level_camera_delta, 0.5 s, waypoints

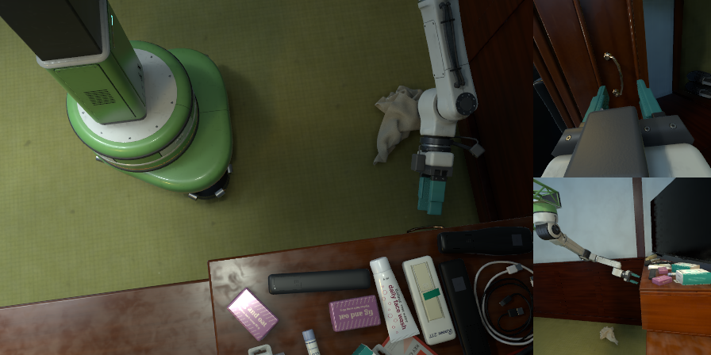R 361 1155 198, -7 31 -95, -5 95 32, 53. Camera 2055, 0 97 22, 100 0 0

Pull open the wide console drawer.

R495514456500500500479
